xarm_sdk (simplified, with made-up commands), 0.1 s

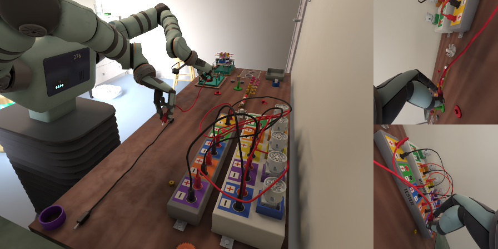R 532 -50 144, 20 -42 -88, 98 4 20, 2, tips 12 29 105, 13 49 106, 6 38 53. L 528 374 110, 7 54 -84, -100 1 -8, 1, tips 12 -30 104, 13 -51 106, 5 -38 53. Base. Camera 798 -531 437, -33 79 -51, 93 38 -1
right.set_servo_cartesian([531.8, -49.6, 143.5, 167.3, 24.9, 86.7])
right.set_gripper_position(18)
right.move_thumb(12.3, 28.9, 104.6)
right.move_index(13.4, 48.8, 105.8)
right.move_middle(5.7, 37.6, 52.9)
left.set_servo_cartesian([527.9, 373.9, 109.7, -174.5, 32.7, -87.6])
left.set_gripper_position(14)
left.move_thumb(11.9, -30.3, 104.4)
left.move_index(13.0, -50.5, 105.9)
left.move_middle(5.3, -37.9, 53.2)
base.move(0.0, 0.0, 0.0)

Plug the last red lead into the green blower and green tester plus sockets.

right.set_servo_cartesian([537.9, -37.9, 178.4, 163.8, 16.3, 87.0])
right.set_gripper_position(2)
right.move_thumb(13.7, 38.4, 101.4)
right.move_index(14.7, 39.2, 102.7)
right.move_middle(5.7, 37.7, 52.9)
left.set_servo_cartesian([528.8, 368.5, 138.4, -173.0, 26.5, -87.8])
left.set_gripper_position(3)
left.move_thumb(13.0, -38.9, 101.5)
left.move_index(14.2, -42.0, 103.3)
left.move_middle(5.3, -37.9, 53.1)
base.move(0.0, 0.1, 0.0)
